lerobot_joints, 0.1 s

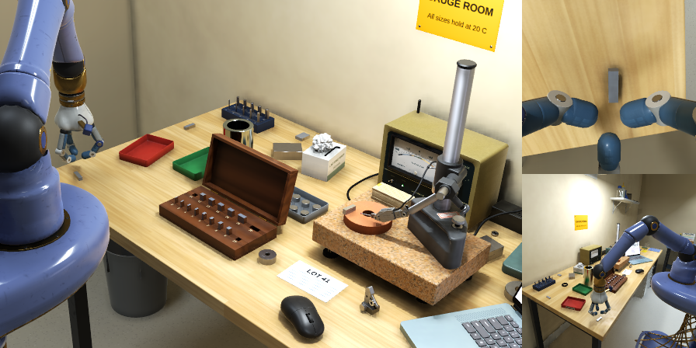R joints -45 57 4 82 -5 41 -87, 423 401 52, 0 0 -100, -74 67 1, 20, tips 0 -18 132, 16 9 132, -16 9 132. Torso joints 572. Base. Camera -467 -1067 942, 64 60 -48, 70 -71 3
{"j1.pos": -44.9, "j2.pos": 57.2, "j3.pos": 4.3, "j4.pos": 82.2, "j5.pos": -4.9, "j6.pos": 40.8, "j7.pos": -86.6, "grip.pos": 14, "thumb_x.pos": 0.0, "thumb_y.pos": -18.0, "thumb_z.pos": 132.5, "index_x.pos": 15.5, "index_y.pos": 9.0, "index_z.pos": 132.4, "middle_x.pos": -15.9, "middle_y.pos": 9.3, "middle_z.pos": 132.4, "t1.pos": 572.2, "forward.pos": 0.0, "left.pos": 0.0, "turn_left.pos": 0.0}

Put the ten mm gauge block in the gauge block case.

{"j1.pos": -46.0, "j2.pos": 60.3, "j3.pos": 4.0, "j4.pos": 79.8, "j5.pos": -5.0, "j6.pos": 39.9, "j7.pos": -85.2, "grip.pos": 14, "thumb_x.pos": 0.0, "thumb_y.pos": -17.9, "thumb_z.pos": 132.6, "index_x.pos": 15.7, "index_y.pos": 8.9, "index_z.pos": 132.7, "middle_x.pos": -16.1, "middle_y.pos": 9.3, "middle_z.pos": 132.7, "t1.pos": 572.2, "forward.pos": 0.0, "left.pos": 0.1, "turn_left.pos": 0.0}
